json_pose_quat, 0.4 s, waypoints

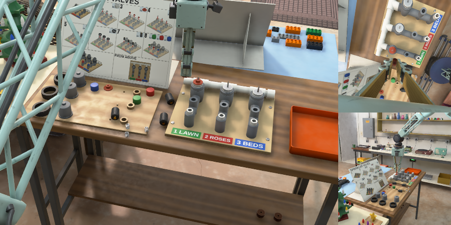R 785 -491 946, 0 2 -100, -96 26 0, 14. Base. Camera -273 -190 1662, 75 -18 -63, -21 -98 3
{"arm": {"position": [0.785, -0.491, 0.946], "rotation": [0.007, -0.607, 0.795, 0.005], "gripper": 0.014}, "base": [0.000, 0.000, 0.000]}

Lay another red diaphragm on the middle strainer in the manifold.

{"arm": {"position": [0.759, -0.583, 0.953], "rotation": [0.003, -0.606, 0.795, 0.002], "gripper": 0.012}}
